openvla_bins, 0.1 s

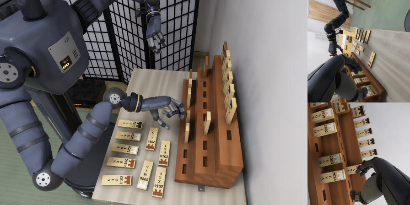R 71 65 745, 61 75 25, 77 -63 2, 44, tips 15 17 124, 23 76 125, 6 76 125, -10 41 66, -22 39 59. L 34 -259 998, 52 72 46, 45 -69 57, 44, tips 15 -17 124, 24 -76 125, 7 -76 125, -9 -40 66, -21 -39 59. Base. Camera 1585, -5 -65 -76

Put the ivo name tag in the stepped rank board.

121 133 133 138 128 139 117 128 128 128 128 128 128 128 128 128 128 128 128 128 128 128 128 128 128 128 128 128 117 128 128 128 128 128 128 128 128 128 128 128 128 128 128 128 128 128 128
